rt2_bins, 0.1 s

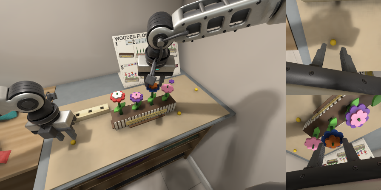R 455 -135 1012, 29 -7 -95, 23 97 0, 44. L 371 211 885, 0 0 -100, -9 -100 0, 34. Base. Head -13 44. Camera 120 -18 1286, 70 -16 -69, -22 -98 0

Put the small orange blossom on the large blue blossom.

0 128 127 131 128 128 128 153 128 128 128 128 128 128 176 128 128 128 128 128
